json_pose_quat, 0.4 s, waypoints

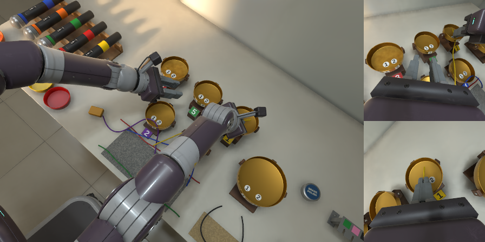R 784 -163 93, 61 -14 -78, -38 -92 -13, 2. L 694 44 128, 71 -42 -57, -51 -86 0, 30. Camera 401 -199 749, 34 22 -91, 71 -69 10
{"right": {"position": [0.784, -0.163, 0.093], "rotation": [0.002, 0.921, -0.205, 0.333], "gripper": 0.002}, "left": {"position": [0.694, 0.044, 0.128], "rotation": [0.122, 0.854, -0.233, 0.450], "gripper": 0.030}}

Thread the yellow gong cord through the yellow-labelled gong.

{"right": {"position": [0.798, -0.188, 0.109], "rotation": [-0.024, 0.853, -0.343, 0.394], "gripper": 0.000}, "left": {"position": [0.694, 0.045, 0.128], "rotation": [0.122, 0.853, -0.234, 0.450]}}
